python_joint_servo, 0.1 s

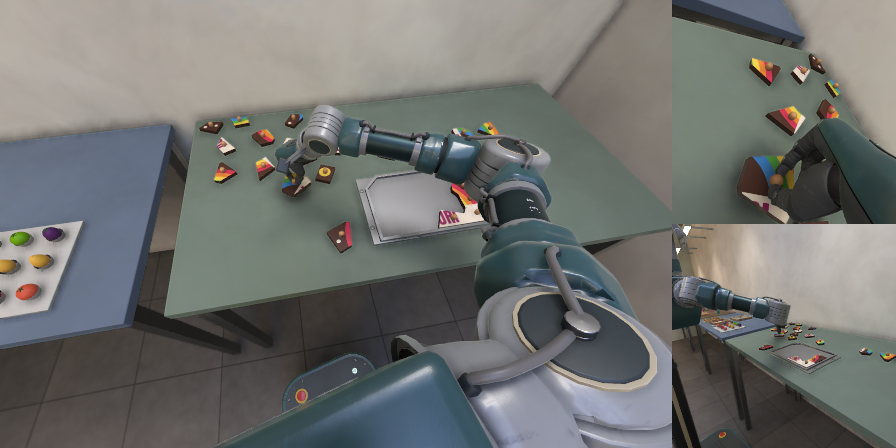R joints 62 46 -73 99 55 -55 27, 592 -99 47, 0 1 -100, 88 48 0, 2, tips 15 34 124, 16 58 126, 7 44 65, -10 42 57, -22 41 52. Torso joints 714. Base. Head -22 58. Camera 119 -29 571, 49 -20 -85, -38 -93 0
arm.servo_j([1.083, 0.797, -1.268, 1.725, 0.960, -0.968, 0.463])
arm.gripper.move(0.002)
arm.move_thumb(0.015, 0.034, 0.124)
arm.move_index(0.016, 0.058, 0.126)
arm.move_middle(0.007, 0.044, 0.065)
arm.move_ring(-0.010, 0.042, 0.057)
arm.move_little(-0.022, 0.041, 0.052)
torso.move(0.714)
base.move(0.000, 0.000, 0.000)
head.move(-0.385, 1.016)

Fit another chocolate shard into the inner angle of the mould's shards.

arm.servo_j([1.076, 0.941, -1.222, 1.874, 0.940, -1.036, 0.592])
arm.gripper.move(0.000)
arm.move_thumb(0.016, 0.041, 0.122)
arm.move_index(0.017, 0.051, 0.123)
arm.move_little(-0.021, 0.041, 0.052)
